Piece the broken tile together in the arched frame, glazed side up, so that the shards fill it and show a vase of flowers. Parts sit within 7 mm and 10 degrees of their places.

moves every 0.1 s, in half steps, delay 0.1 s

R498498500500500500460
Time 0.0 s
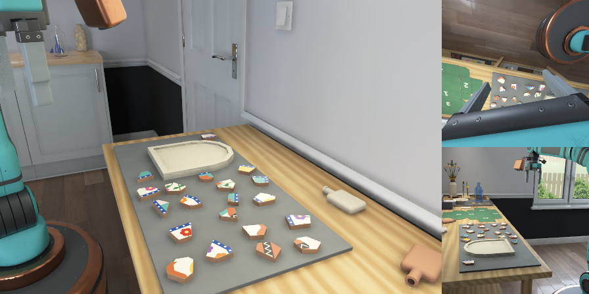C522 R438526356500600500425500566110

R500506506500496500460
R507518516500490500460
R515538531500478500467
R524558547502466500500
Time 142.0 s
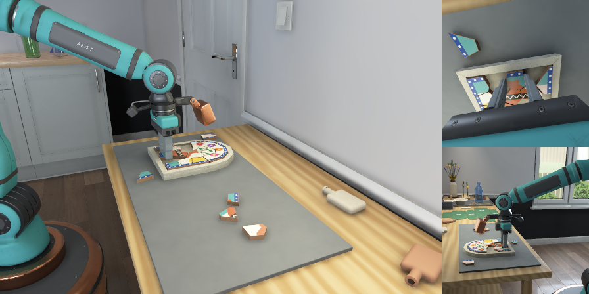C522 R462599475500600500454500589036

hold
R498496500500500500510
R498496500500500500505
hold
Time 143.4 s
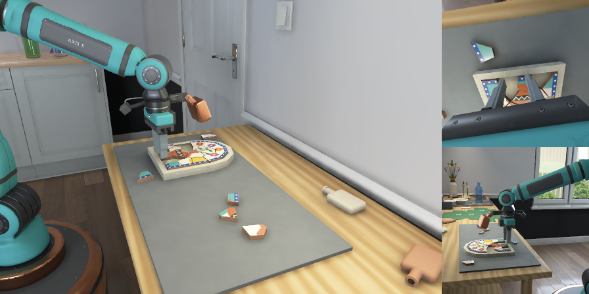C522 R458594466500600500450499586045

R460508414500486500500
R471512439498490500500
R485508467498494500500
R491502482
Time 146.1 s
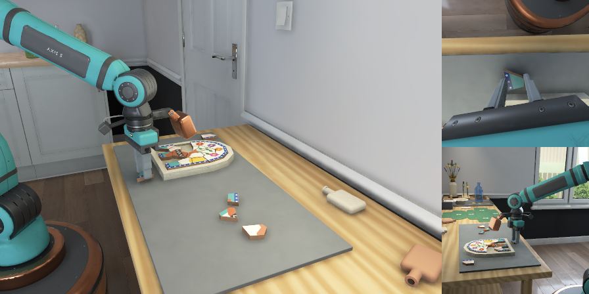C522 R451600449500600500442500581035

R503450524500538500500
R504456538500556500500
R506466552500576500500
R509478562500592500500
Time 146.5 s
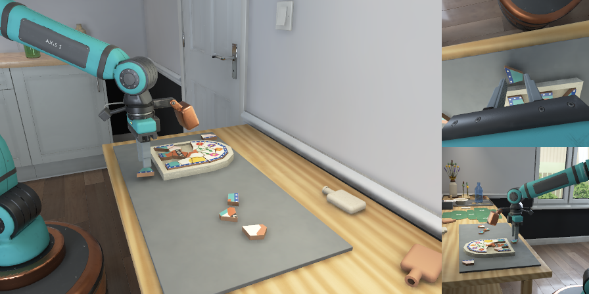C522 R451593452500600500457500590031

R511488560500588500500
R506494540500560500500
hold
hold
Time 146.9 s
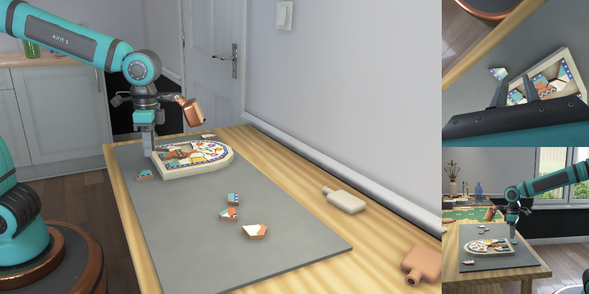C522 R453591462500600500503500600031

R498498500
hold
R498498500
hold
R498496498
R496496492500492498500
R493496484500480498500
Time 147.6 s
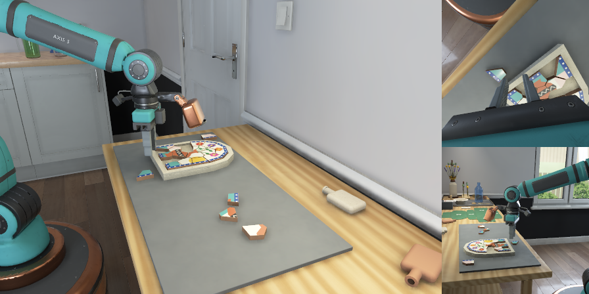C522 R453590462500600500507500600031

R491498472500460500500
R488504460500446500514
R488514454500438500500
R486522455500438500500
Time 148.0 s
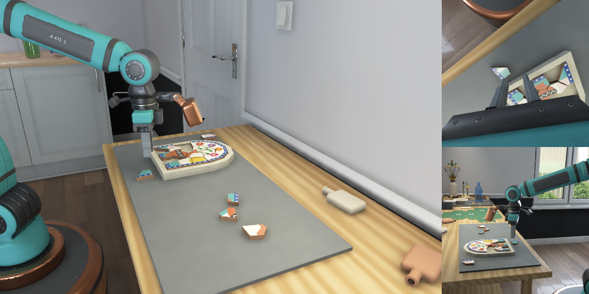C522 R452590459500600500489500599034

R488526464500450500500
R491524474500466500500
R495514486500482500500
R496506494500492500500
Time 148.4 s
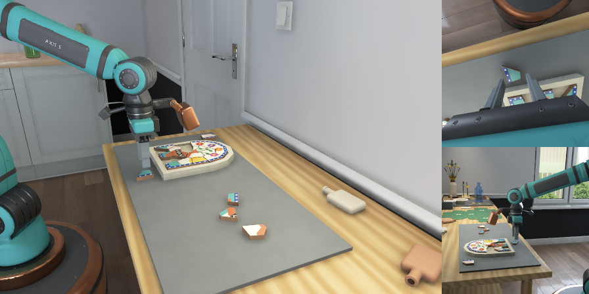C522 R450595452500600500459500591045

hold
hold
R498498498
hold
hold
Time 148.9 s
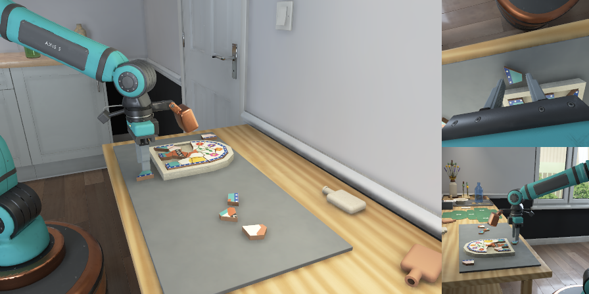C522 R450596451500600500456500590045

R498498500
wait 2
R498510500500498498500
R500522500
R500528500
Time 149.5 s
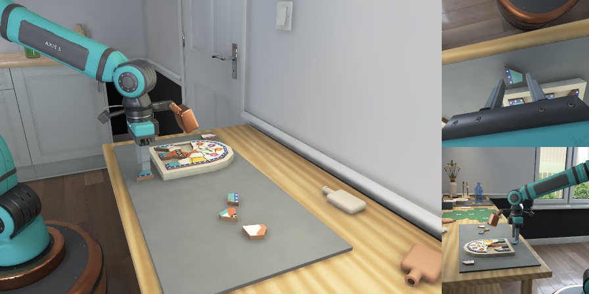C522 R450596451500600500456500590045

R500526500
R498518498
R498512498
hold
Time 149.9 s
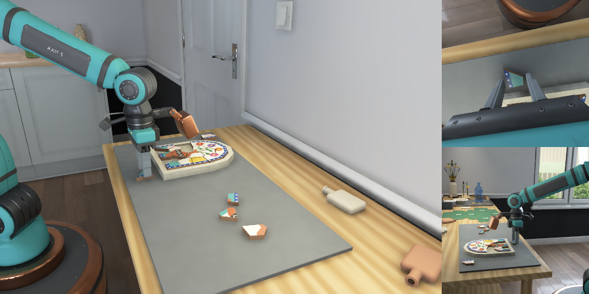C522 R451601451500600500455500590045

R498502500500500500486
hold
hold
hold
